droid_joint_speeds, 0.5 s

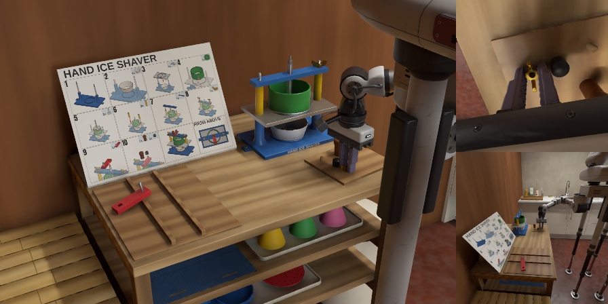R joints 81 91 -100 133 -96 82 -48, 579 -93 23, 0 0 -100, 99 17 0, 17. Torso joints 579. Camera -430 697 740, 80 -36 -47, -43 -90 -2

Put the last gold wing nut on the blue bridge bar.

[-0.03, 0.06, 0.22, -0.01, 0.20, 0.12, 0.00, 1.00, 0.001]
